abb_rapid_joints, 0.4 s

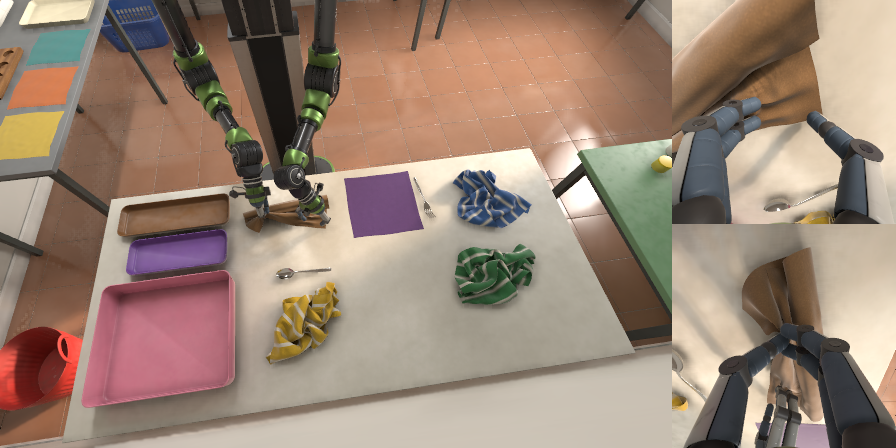R joints -25 -6 95 -22 -50 -147, 473 -81 64, 6 0 -100, -100 0 -6, 0, tips 0 -3 145, 12 5 147, -12 2 146. L joints -25 10 71 -39 -77 -90, 508 91 25, -1 -2 -100, 55 83 -3, 51, tips 0 34 145, 12 -33 147, -12 -33 147. Torso joints 765. Base. Camera 1044 117 1057, -44 5 -90, 13 99 -1
T_ROB_R: MoveAbsJ [-24.5,-6.3,94.8,-22.2,-49.8,-147.0], vmax, fine, tool0;
T_ROB_R: g_MoveTo 0.0;
T_ROB_R: Set_thumb [0.0,-3.3,145.3];
T_ROB_R: Set_index [11.5,4.9,147.1];
T_ROB_R: Set_middle [-11.5,2.3,145.5];
T_ROB_L: MoveAbsJ [-25.1,9.5,71.0,-39.1,-77.2,-90.5], vmax, fine, tool0;
T_ROB_L: g_MoveTo 50.6;
T_ROB_L: Set_thumb [0.0,34.4,145.5];
T_ROB_L: Set_index [11.5,-33.2,146.6];
T_ROB_L: Set_middle [-11.5,-33.4,146.6];
Set_torso [765.4];
Set_base [0.0,0.0,0.0];

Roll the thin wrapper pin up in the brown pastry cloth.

T_ROB_R: Set_thumb [0.0,11.7,137.4];
T_ROB_R: Set_index [11.5,-8.5,140.5];
T_ROB_R: Set_middle [-11.5,-7.2,141.2];
T_ROB_L: MoveAbsJ [-25.2,9.7,70.3,-39.2,-76.9,-90.0], vmax, fine, tool0;
T_ROB_L: g_MoveTo 50.7;
T_ROB_L: Set_thumb [0.0,34.7,145.5];
T_ROB_L: Set_index [11.5,-33.6,146.7];
T_ROB_L: Set_middle [-11.5,-33.7,146.7];
